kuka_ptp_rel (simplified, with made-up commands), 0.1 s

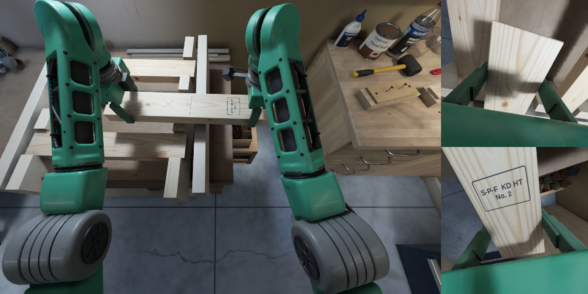R joints -15 21 74 16 122 145 48, 562 -91 179, 0 -1 -100, 100 -2 0, 89. L joints 5 18 77 17 121 146 26, 570 284 179, 0 0 -100, 100 -2 0, 89. Torso joints 586. Base. Camera 256 1 634, 37 1 -93, 2 -100 0

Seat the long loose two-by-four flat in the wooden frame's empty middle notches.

R: GRIP(79.0)
L: GRIP(79.0)
SET_base({forward -0.4, left 26.0, turn_left 0.02})
